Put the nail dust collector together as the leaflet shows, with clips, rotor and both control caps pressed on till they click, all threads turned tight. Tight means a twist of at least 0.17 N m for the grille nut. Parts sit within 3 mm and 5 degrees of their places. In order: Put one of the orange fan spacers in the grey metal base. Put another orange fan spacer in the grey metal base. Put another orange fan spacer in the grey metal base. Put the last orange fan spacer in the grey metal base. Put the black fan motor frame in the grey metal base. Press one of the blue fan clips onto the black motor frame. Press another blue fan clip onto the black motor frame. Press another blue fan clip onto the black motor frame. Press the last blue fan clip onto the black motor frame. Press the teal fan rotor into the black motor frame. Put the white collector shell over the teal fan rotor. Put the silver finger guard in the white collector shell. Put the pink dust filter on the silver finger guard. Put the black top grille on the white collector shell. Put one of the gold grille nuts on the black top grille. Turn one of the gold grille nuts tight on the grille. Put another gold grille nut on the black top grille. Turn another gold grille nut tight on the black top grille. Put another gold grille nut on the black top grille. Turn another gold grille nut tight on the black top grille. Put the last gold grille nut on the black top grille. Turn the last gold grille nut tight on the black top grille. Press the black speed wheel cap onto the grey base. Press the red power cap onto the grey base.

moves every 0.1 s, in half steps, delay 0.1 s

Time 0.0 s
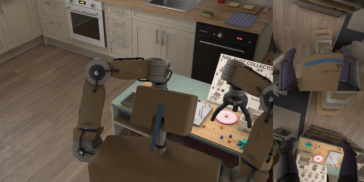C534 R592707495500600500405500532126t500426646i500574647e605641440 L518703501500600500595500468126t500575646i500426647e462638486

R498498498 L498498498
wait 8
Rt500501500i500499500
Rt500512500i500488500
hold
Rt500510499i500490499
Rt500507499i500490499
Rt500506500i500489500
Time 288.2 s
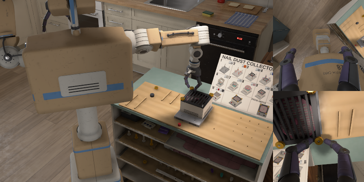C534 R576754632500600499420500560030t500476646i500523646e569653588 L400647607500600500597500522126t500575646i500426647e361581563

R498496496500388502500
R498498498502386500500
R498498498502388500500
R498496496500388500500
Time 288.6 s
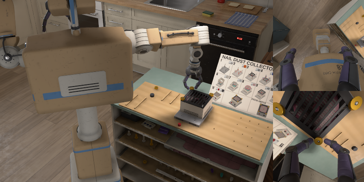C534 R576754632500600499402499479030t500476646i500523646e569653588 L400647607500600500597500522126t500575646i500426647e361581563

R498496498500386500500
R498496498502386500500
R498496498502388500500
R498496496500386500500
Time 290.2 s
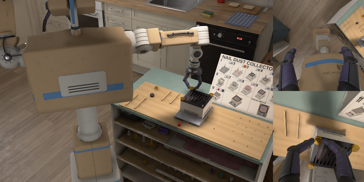C534 R576754632500600499593500463018t500481645i500516645e569653588 L400647607500600500597500522126t500575646i500426647e361581563

R498496496500572500500i500481492
R498496498500602498500
R498496498500610498500
R498496498500612500500
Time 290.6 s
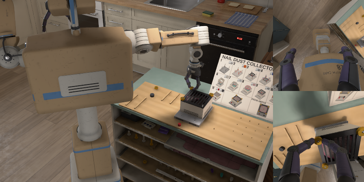C534 R576754632500600499558499418017t500482645i500516645e569653588 L400647607500600500597500522126t500575646i500426647e361581563

R498496498500612500500
R498496496500612498500
R500496496500614498500
R500496498500612498500
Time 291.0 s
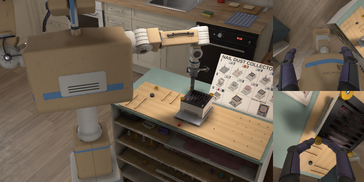C534 R576754632500600499476499403017t500482645i500516645e569653588 L400647607500600500597500522126t500575646i500426647e361581563

R500496498500614498500
R500496496500612500500
R500496496500612500500
R500496496500614498500
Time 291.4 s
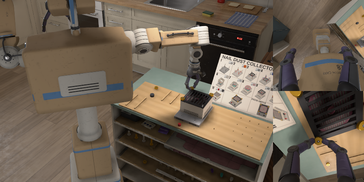C534 R576754632499600500411499455017t500483645i500517646e569653588 L400647607500600500597500522126t500575646i500426647e361581563

R500496496500612498500
R500494496500612500500
R500496496500616500500
R500496496498612500500
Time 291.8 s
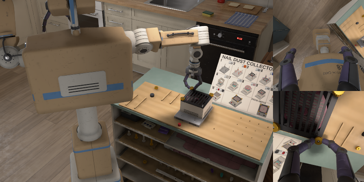C534 R576754632500600500408500538017t500483645i500517646e569653588 L400647607500600500597500522126t500575646i500426647e361581563

R498494496498612500500
R498496496500612498500
R500496496500612498500
R498494496500612498500
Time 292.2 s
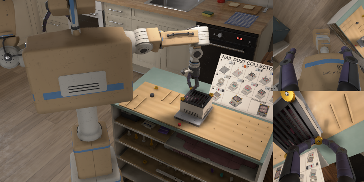C534 R576755632500600499469500595017t500483645i500517646e569653588 L400647607500600500597500522126t500575646i500426647e361581563

R498496496500614498500
R500496496500612500500
R498494496500614500500
R498494496500612500500
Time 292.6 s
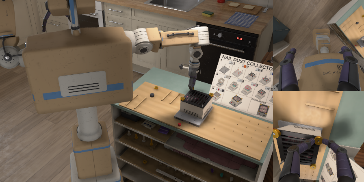C534 R576754632500600499552501585017t500483645i500517646e569653588 L400647607500600500597500522126t500575646i500426647e361581563

R498496496500612500500
R498496496500588500500
R498494496500540498500
hold
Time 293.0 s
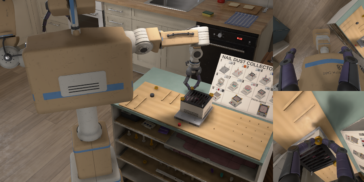C534 R576755632499600500595501531017t500483645i500517646e569653588 L400647607500600500597500522126t500575646i500426647e361581563

R498494496500500500500
hold
Rt500507498i500489496
Rt500499500i500499500
Rt500498500i500502500
R498496496t500496500i500504500
hold
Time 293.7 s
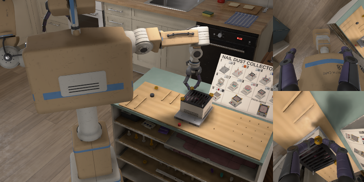C534 R576754632500600499595500530022t500480646i500518646e569653588 L400647607500600500597500522126t500575646i500426647e361581563

hold
Ri500502500
Rt500499500i500502500
R498496498500476500500
R498494498500430500500t500499500i500502500
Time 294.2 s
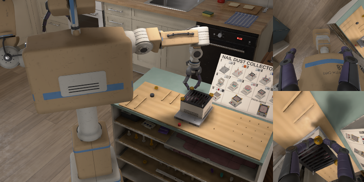C534 R576754632500600499595500532028t500477646i500522646e569653588 L400647607500600500597500522126t500575646i500426647e361581563

R498494496500398500500
R498496496500388502500
R498496496502390502500
R498496496502390500500
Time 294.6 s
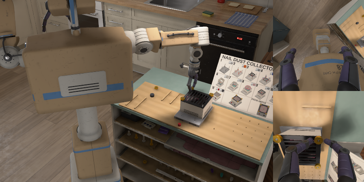C534 R576754632499600499547501588030t500476646i500523646e569653588 L400647607500600500597500522126t500575646i500426647e361581563

R498496496500390500500
R498496498500390500500
R498498498500388500500
R498498498500386500500
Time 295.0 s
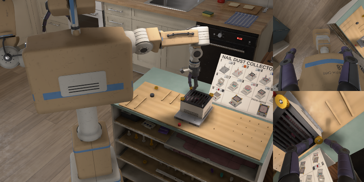C534 R576754632500600499466500594030t500476646i500523646e569653588 L400647607500600500597500522126t500575646i500426647e361581563

R498496496500388502500
R498496496500390502500
R498496498502388500500
R498496498502388500500
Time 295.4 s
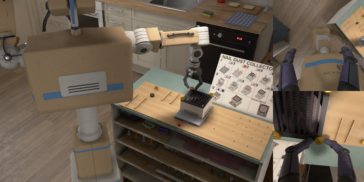C534 R576754632499600499406500535030t500476646i500523646e569653588 L400647607500600500597500522126t500575646i500426647e361581563

R498496496500390500500
R498496496500386500500
R498496496500388500500
R498496496500390500500
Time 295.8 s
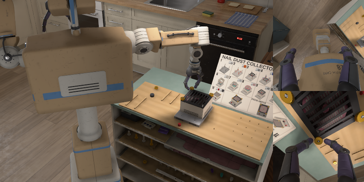C534 R576754632500600499412499453030t500476646i500523646e569653588 L400647607500600500597500522126t500575646i500426647e361581563

R498496498502388500500
R498496498502390502500
R498496496500390500500
R498498496500390500500
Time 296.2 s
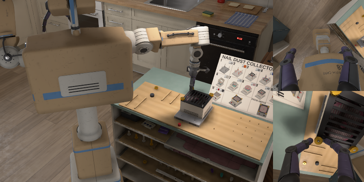C534 R576754632499600499478499403030t500476646i500523646e569653588 L400647607500600500597500522126t500575646i500426647e361581563

R498498496500390500500
R498496498502390500500
R498496498502388502500t500502500i500498500
R498498496500388502500t500507498i500491498
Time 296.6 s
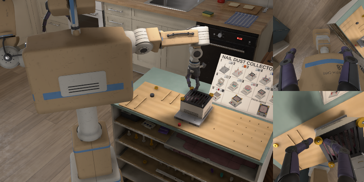C534 R576754632500600500558500419030t500476646i500523646e569653588 L400647607500600500597500522126t500575646i500426647e361581563

R498498496500414500500t500505500i500496500
R498498496500458500500t500504501i500497501
Rt500498501i500502501
Rt500504498i500493498
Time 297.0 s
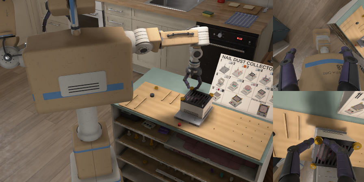C534 R576754632499600499590500457021t500481646i500519646e569654588 L400647607500600500597500522126t500575646i500426647e361581563

Rt500510496i500485494
Rt500516494i500478491
R498496498500526498500
R498494498500572498500
R498494498502602500500
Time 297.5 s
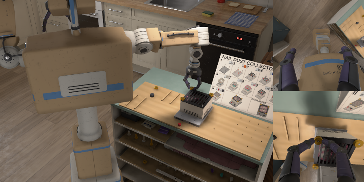C534 R576755632500600499583499444017t500482645i500516645e569654588 L400647607500600500597500522126t500575646i500426647e361581563

R500496498500612500500
R500496496500612498500
R500494496500610498500
R500496496500610498500
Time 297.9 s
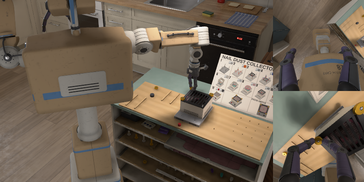C534 R576755632500600500513500401017t500482645i500516645e569654588 L400647607500600500597500522126t500575646i500426647e361581563

R500496496498612498500
R500494496500612500500
R500496496500614500500
R500496496500614498500
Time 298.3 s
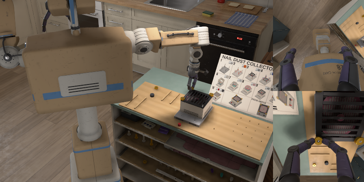C534 R576755632499600500435499424017t500483645i500517646e569653588 L400647607500600500597500522126t500575646i500426647e361581563

R500494496498614498500
R500494496498610500500
R500496496500614500500
R498496494500614498500
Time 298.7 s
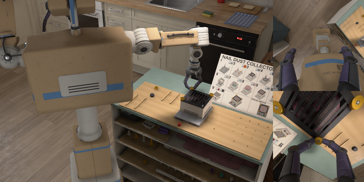C534 R576755632499600499400499501017t500483645i500517646e569654588 L400647607500600500597500522126t500575646i500426647e361581563

R498494494500610498500
R498494496500612500500
R498496496500610500500
R498496496500612500500
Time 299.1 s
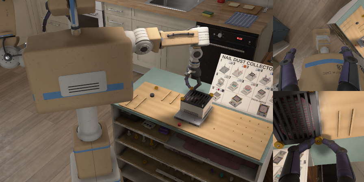C534 R576755632500600500434500575017t500483645i500517646e569654588 L400647607500600500597500522126t500575646i500426647e361581563

R498494496500612500500
R498494496500610500500
R498494496500610498500
R498494496500612498500
